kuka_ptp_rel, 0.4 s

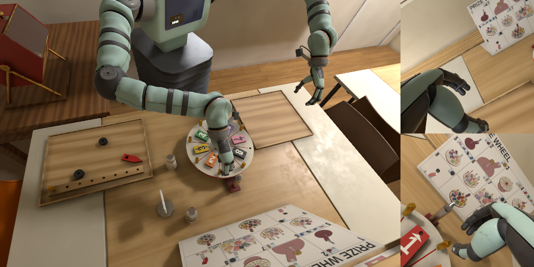R joints 71 51 -65 88 63 -87 103, 632 -231 130, 4 -5 -100, 94 -33 6, 26, tips 13 20 104, 18 58 105, 3 59 105. L joints 96 64 -99 86 -88 32 -158, 622 193 192, -7 -29 -96, -97 26 -1, 57, tips 13 -4 104, 18 -74 105, 4 -74 105. Torso joints 218. Base. Camera 765 -479 706, -40 39 -83, 62 78 7

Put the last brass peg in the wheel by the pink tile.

R: PTP_REL {A1 -2.66, A2 13.39, A3 1.47, A4 12.59, A5 4.62, A6 -2.85, A7 5.62}
L: GRIP(57.9)
